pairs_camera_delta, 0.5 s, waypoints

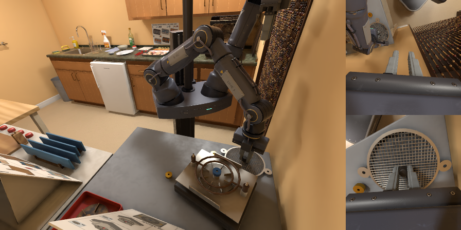R 290 173 635, 6 83 56, 77 32 -56, 16. L 322 -276 548, 7 83 55, 63 -47 62, 20. Base. Camera 539, -6 -83 -56

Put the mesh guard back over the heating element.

R: position x=-9 y=-89 z=-62 rotation rx=-0.1 ry=+0.1 rz=-0.1 grip=-16 | L: position x=+0 y=+0 z=+0 rotation rx=+0.0 ry=+0.0 rz=-0.1 | base forward=+0 left=+0 turn_left=+0.0
